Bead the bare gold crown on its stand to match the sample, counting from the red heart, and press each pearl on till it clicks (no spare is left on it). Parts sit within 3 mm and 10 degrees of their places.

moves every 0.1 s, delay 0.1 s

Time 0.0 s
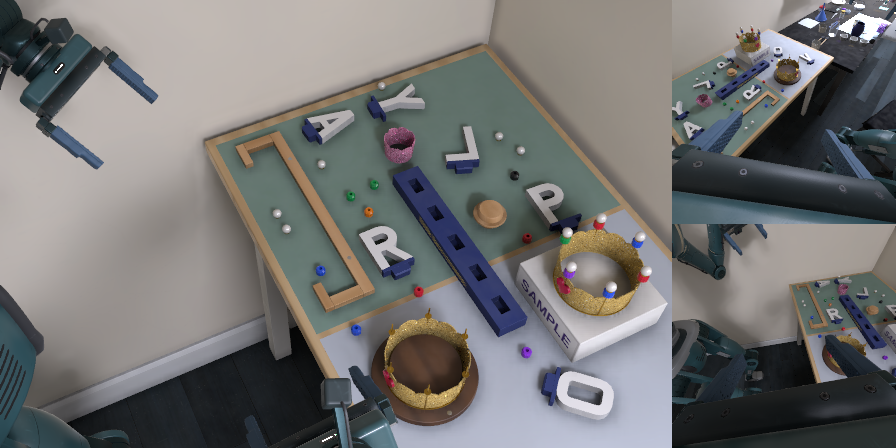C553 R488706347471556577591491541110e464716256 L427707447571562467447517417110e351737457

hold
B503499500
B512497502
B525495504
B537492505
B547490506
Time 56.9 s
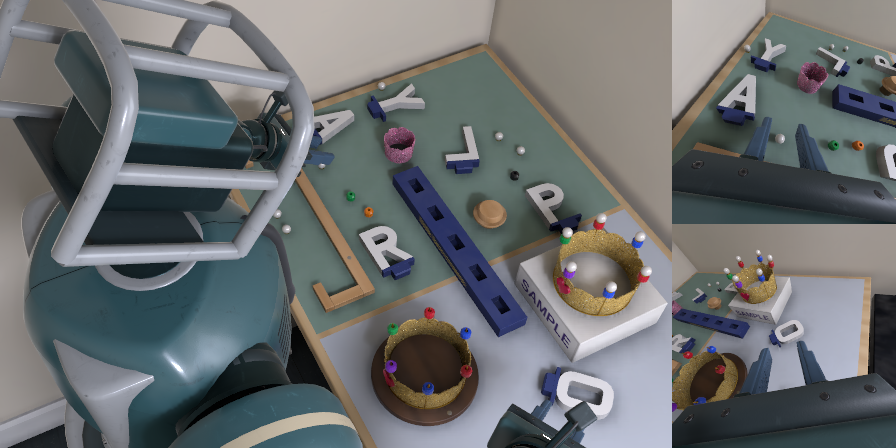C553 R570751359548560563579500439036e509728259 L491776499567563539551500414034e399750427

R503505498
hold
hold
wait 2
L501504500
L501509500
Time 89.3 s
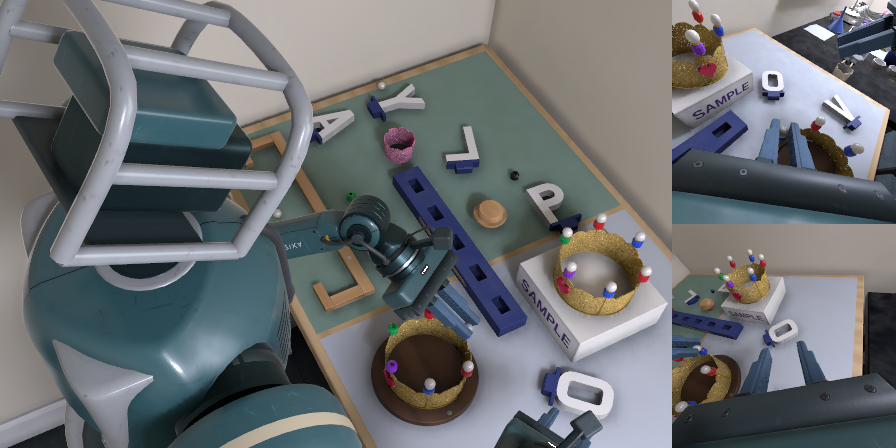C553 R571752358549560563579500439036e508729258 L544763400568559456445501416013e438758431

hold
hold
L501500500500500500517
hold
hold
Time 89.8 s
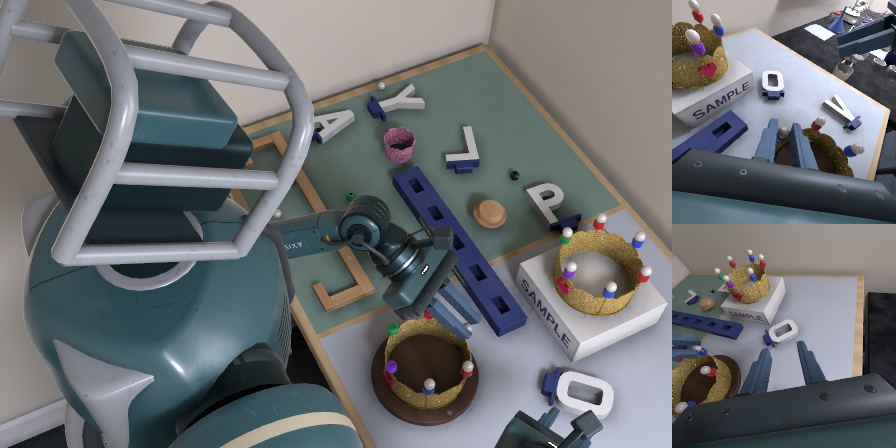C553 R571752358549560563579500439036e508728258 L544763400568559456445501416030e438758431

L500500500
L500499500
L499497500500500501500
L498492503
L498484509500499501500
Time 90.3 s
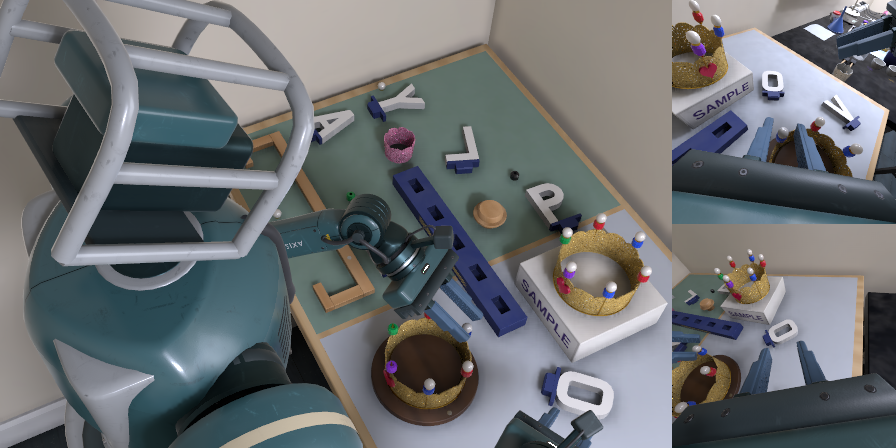C553 R571752358549560563579500439036e508728258 L544760401567560456445500416030e439758432

L498483520500496501500
L496495536500491501500
L494508548500488501500
L492514552500486501500e477499505
L489515551500485500500e475499501
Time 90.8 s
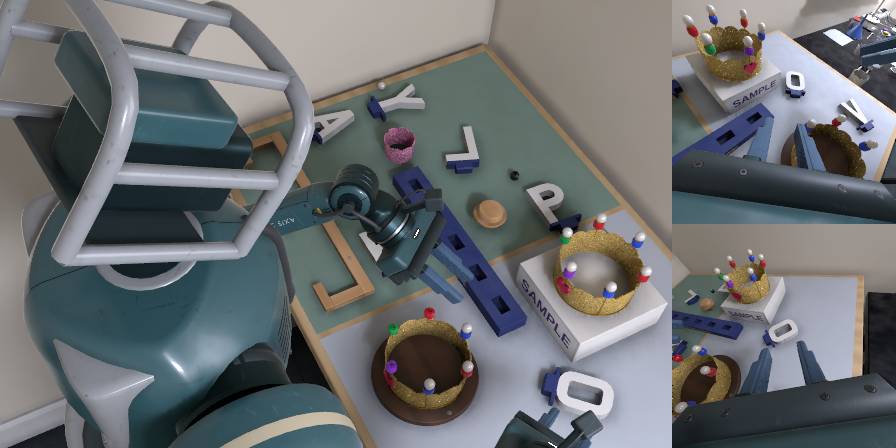C553 R571752359549560563579500439036e508728258 L542760420573561467460499409030e433757436

L481515548500485500500e469499499
L473513544500485501500e464497497
L465512537500484501500
L459510531501484501500
L455509525500485501500
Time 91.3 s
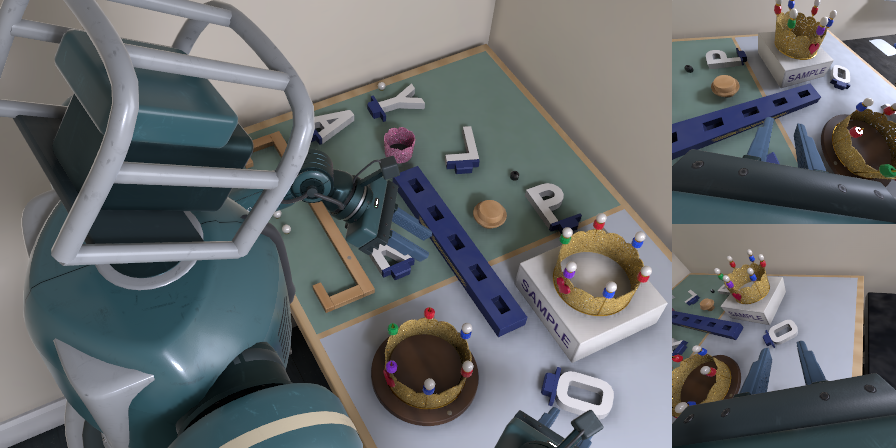C553 R571752358549560563579500439036e508728258 L524767443578562491489499401030e413754433

L453508522500485500500
L452508520500485500500
L451508520500485501500
L451508520500485501500
L451509520500485501497
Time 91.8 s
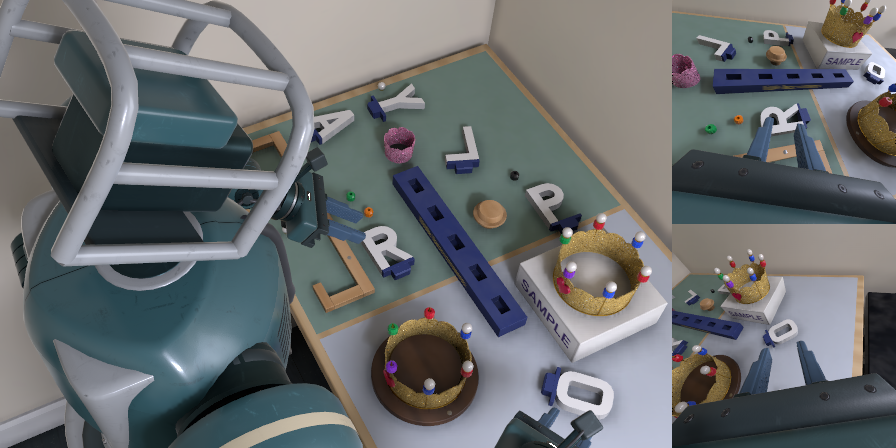C553 R571752358549560563579500439036e508728258 L501770453578562510513499401030e389744420

L451508520500484501500
L454508519500485501500e477475465
L460508517501488500500e486480466
L469508513501491500500e492485475
L482509507e496492488
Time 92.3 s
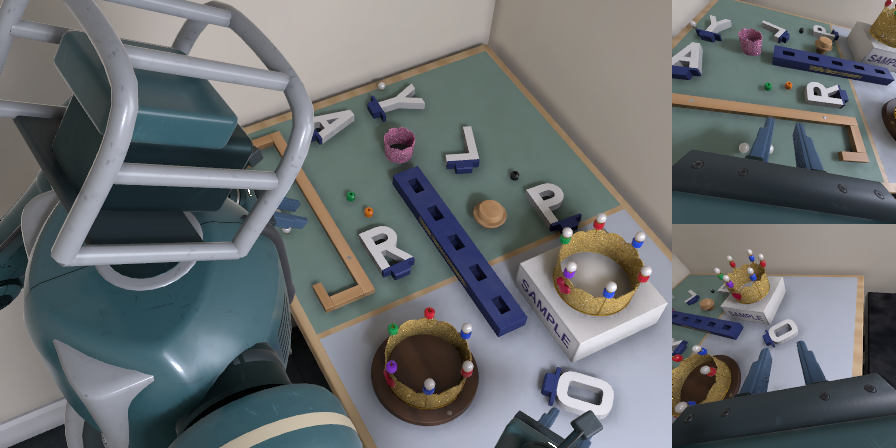C553 R571752358549560563579500439036e508729258 L479774462573562528536500407027e377732404

L493509502e499497497
L499506501
hold
hold
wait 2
L500504500
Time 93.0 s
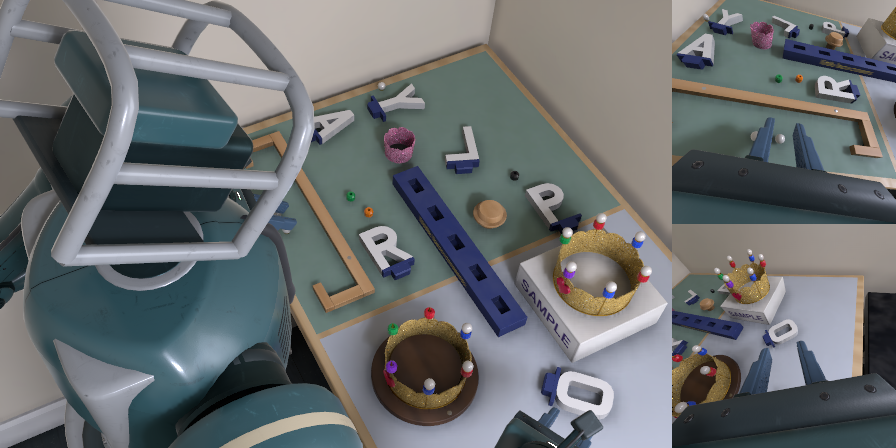C553 R571752358549560563579500439036e508729258 L477777463572563529537500407027e377731403

L500509499
L500513499
L500514500
L500512500
L500510500
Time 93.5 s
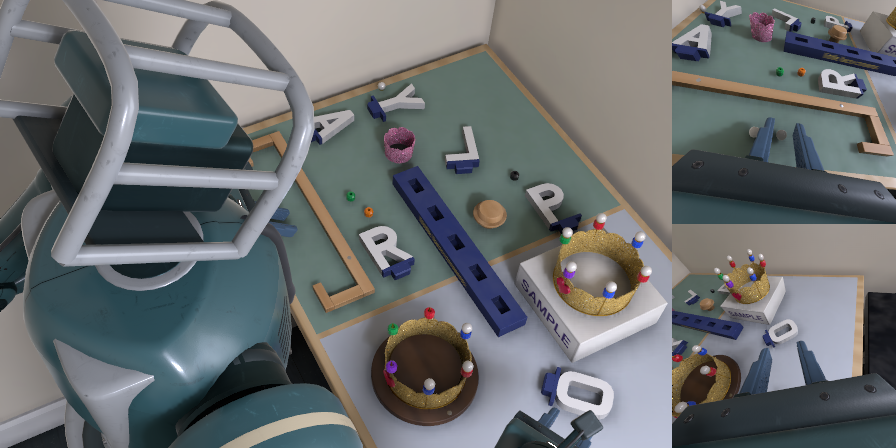C553 R571752358549560563579500439036e508729258 L477782463572562529537500407027e378732404

hold
L500502500
hold
L499500500500500501473
hold
L500500500
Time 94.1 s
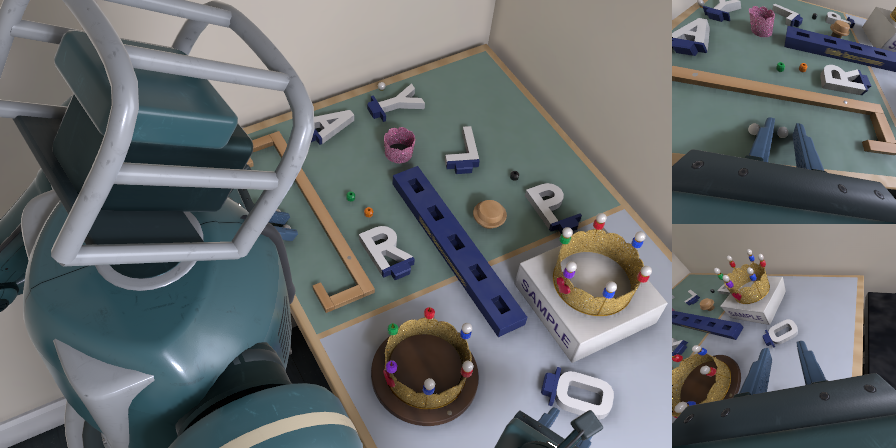C553 R571752358549560563579500439036e508729258 L477784463572563529537500407019e378733404

hold
hold
hold
L500497500
L500493500
L504485498
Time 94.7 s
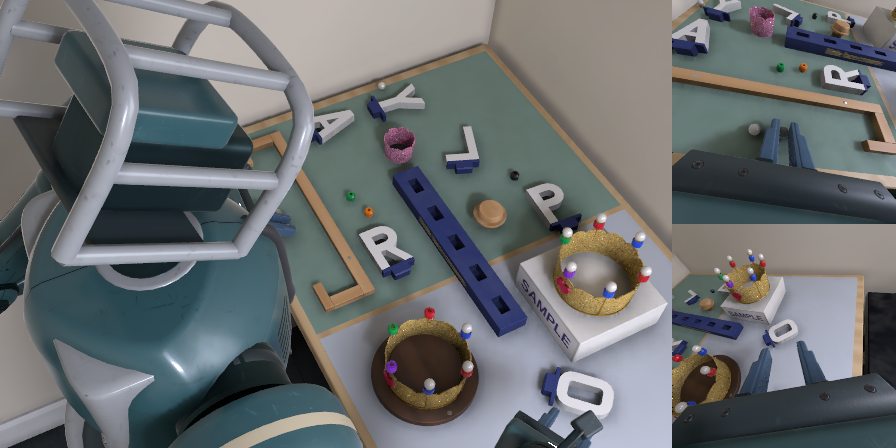C553 R571752358549560563579500439036e508729258 L477782463572563529537501407013e378732403

L511478495500501500500
L523477488500506499500
L536482481500512500500e512517519
L545486476500516500500
L547487474499518500500
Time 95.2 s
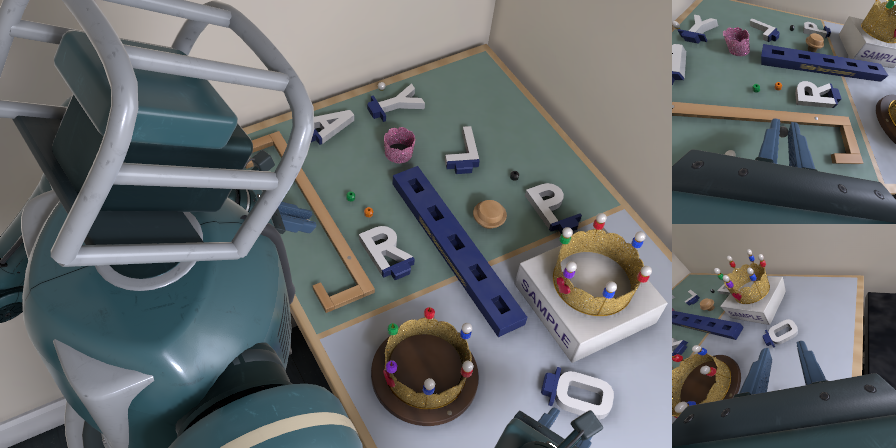C553 R571752358549560563579500439036e508728258 L491773455575563518523501403013e384740408

L547488473499518500500
L546488474500518500500
L546488474500518499500
L546487473500518500500
L543486470500518500500
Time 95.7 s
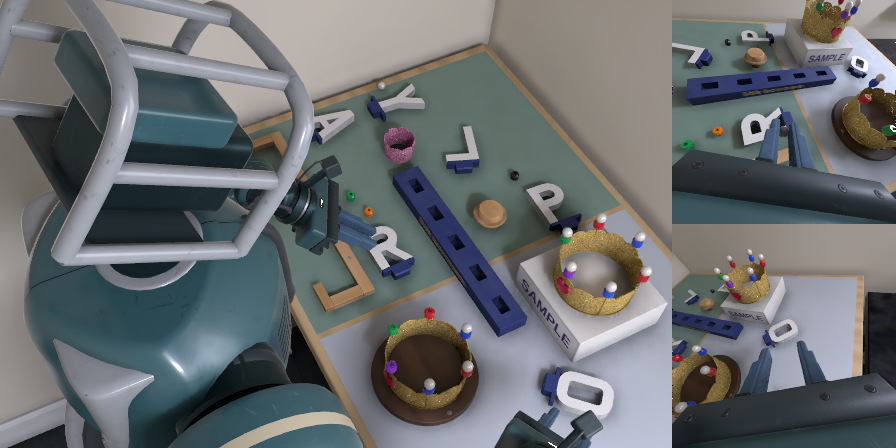C553 R571752358549560563579500439036e508728258 L516766441577563493491500400013e404752425

L540485467500518500500
L532484462500518500500
L522481456500518500500
L509480451500518500500
L497480449499518499500e517503500
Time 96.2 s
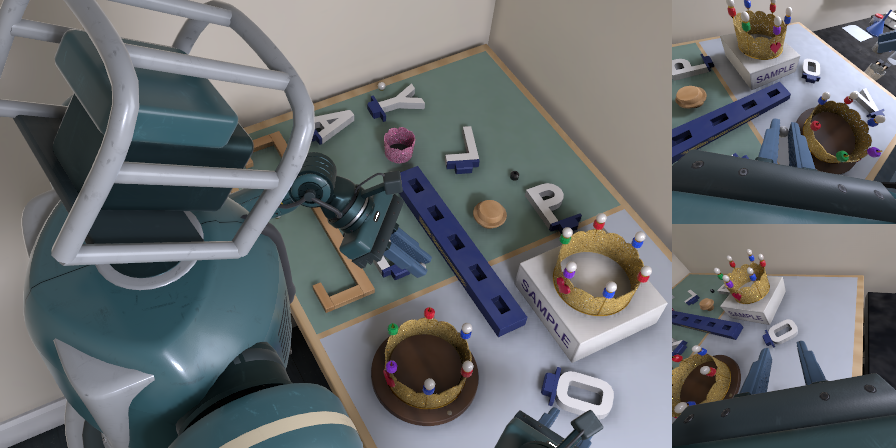C553 R571752358549560563579500439036e508728258 L530756417570563466456500410013e424756434

L487481449499518499500e510502497
L480481451500518500500e507501498
L478484453500517500500
L478490454500515500500
L481501461500511500500
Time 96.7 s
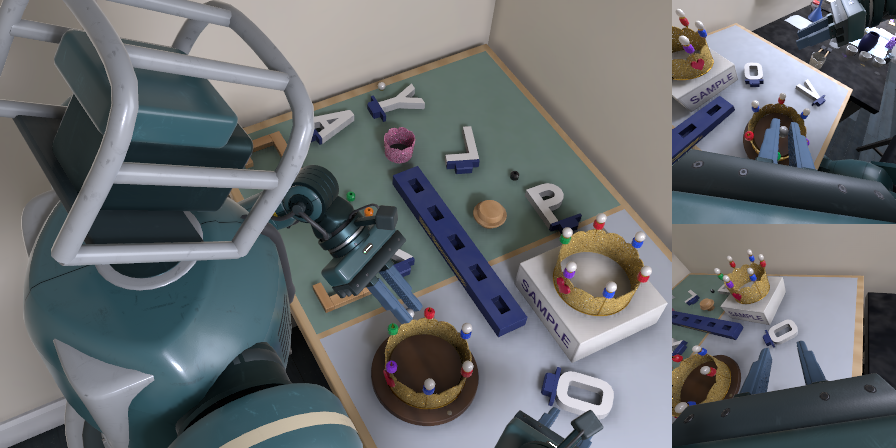C553 R571752358549560563579500439036e508728258 L520749394558563449433501425013e427757432

L487516474499506500500
L494523486499502500500
L498520495
L499512499
hold
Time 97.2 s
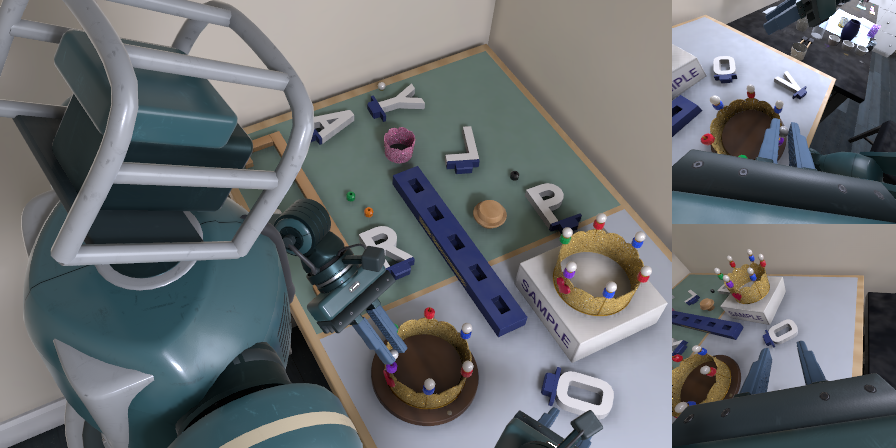C553 R571752358549560563579500439036e508728258 L516757387555563445430500429013e420757430

hold
hold
L501501501
L501502501
L500503501
L500504500
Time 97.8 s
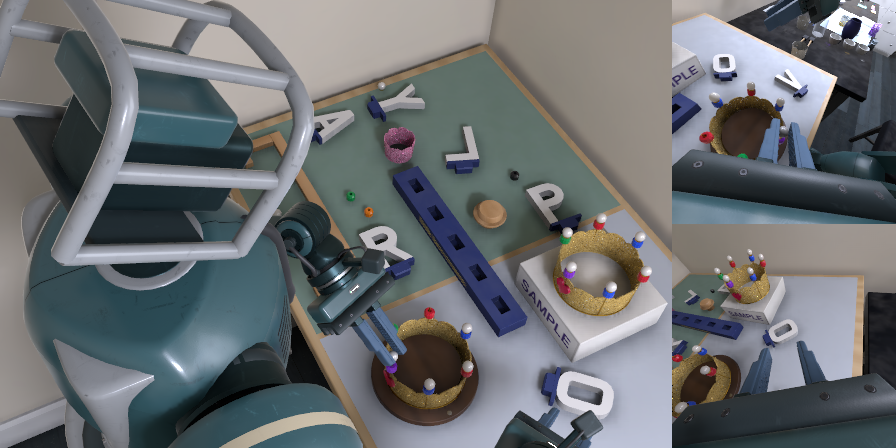C553 R571752358549560563579500439036e508728258 L516758387555563445430500429013e420756431

L500505500e498501496
L500504500e498501496
L500504500
L500504500
L500504500
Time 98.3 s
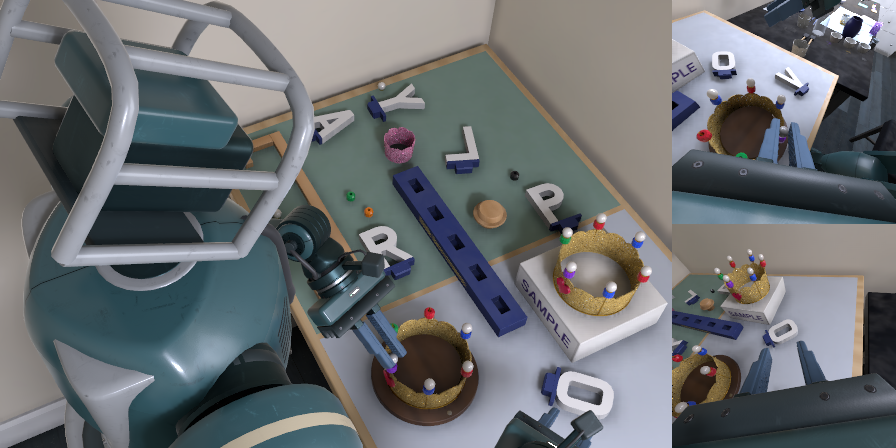C553 R571752358549560563579500439036e508729258 L516761387555563445430500429013e419757430

L500503500
L500503500
L500503500
L500502500
hold
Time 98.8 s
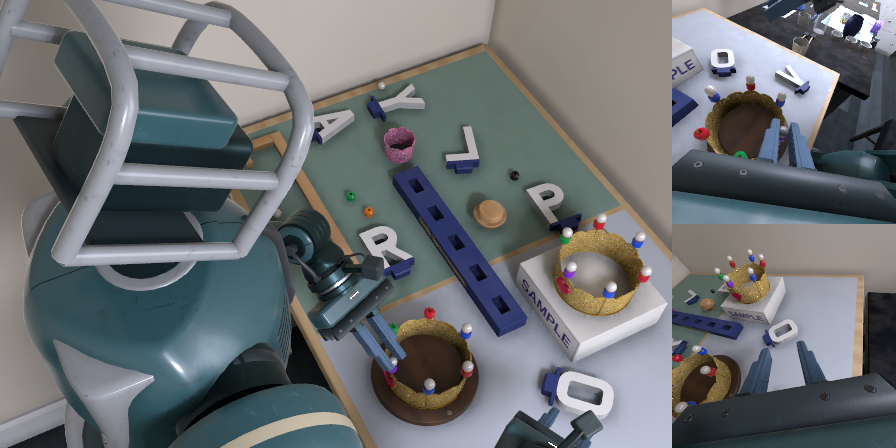C553 R571752358549560563579500439036e508729258 L516762387555563445430500429013e418756430

hold
L500503500
L500505500
L500508500
L500510500
L500512500
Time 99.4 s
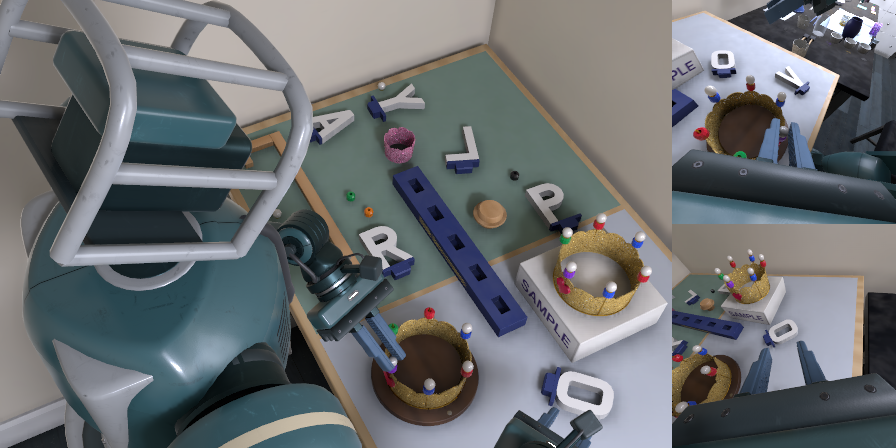C553 R571752358549560563579500439036e508729258 L516762387556561445430500429013e417756430

L501514500
hold
hold
L500512500
L500510500
L500508500
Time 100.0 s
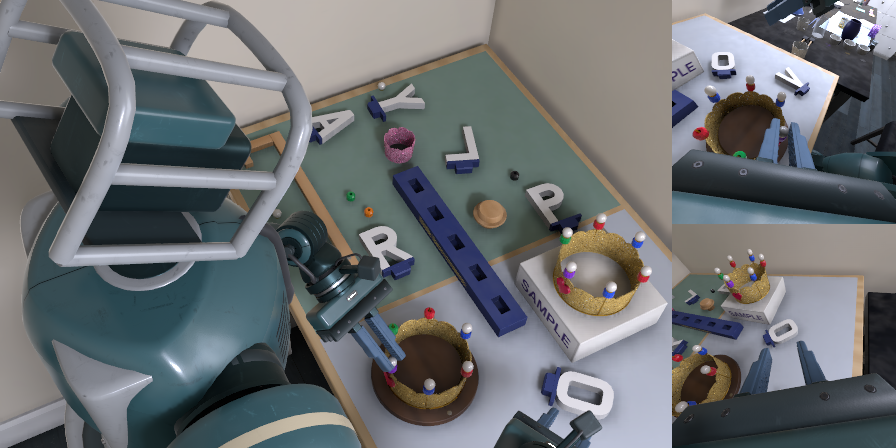C553 R571752358549560563579500439036e508729258 L516762387557561444430501429013e416756430

L501506500
hold
hold
L500500500500500500500
hold
hold
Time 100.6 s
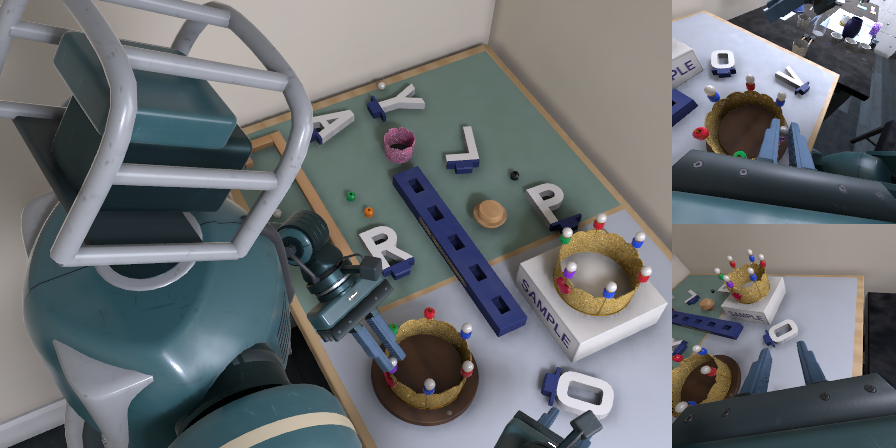C553 R571752358549560563579500439036e508729258 L516762387556561445430500429013e417756430

hold
L501500500500500500517
hold
hold
hold
hold
